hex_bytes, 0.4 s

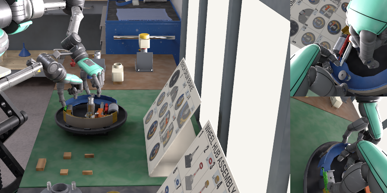R -276 687 1575, 4 100 9, 51 -10 85, 34, tips 15 13 125, 15 81 126, 6 43 74, -10 40 66, -22 39 60. L -195 688 1650, 9 99 -7, -79 12 61, 27, tips 12 -18 123, 15 -77 125, 6 -44 74, -10 -40 66, -21 -39 60. Base. Camera 800, 1 39 92, 100 -2 0

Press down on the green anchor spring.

8077C47F8868822687A3B8008008008008008008008008008008008008008008008187CC7207E8805818B418148028038008008008008008008008008008008008008067FF7FD
